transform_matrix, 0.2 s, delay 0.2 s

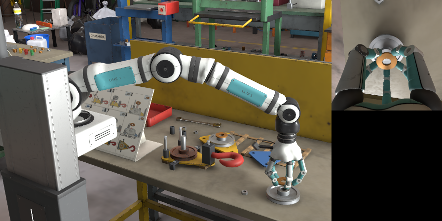R 383 -648 62, 0 0 -100, 81 -58 0, 45, tips 0 -31 146, 30 -10 146, 18 24 146, -18 24 146, -29 -10 146. Base. Camera -907 -1144 833, 74 57 -35, 59 -80 -4
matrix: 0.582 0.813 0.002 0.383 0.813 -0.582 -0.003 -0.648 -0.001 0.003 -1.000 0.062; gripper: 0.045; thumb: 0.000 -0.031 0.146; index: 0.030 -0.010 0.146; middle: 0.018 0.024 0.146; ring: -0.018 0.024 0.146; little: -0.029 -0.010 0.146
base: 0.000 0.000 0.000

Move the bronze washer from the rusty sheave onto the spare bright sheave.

matrix: 0.582 0.813 0.002 0.383 0.813 -0.582 -0.003 -0.647 -0.001 0.003 -1.000 0.041; gripper: 0.030; thumb: 0.000 -0.019 0.141; index: 0.013 -0.006 0.139; middle: 0.009 0.011 0.139; ring: -0.010 0.010 0.139; little: -0.012 -0.004 0.138
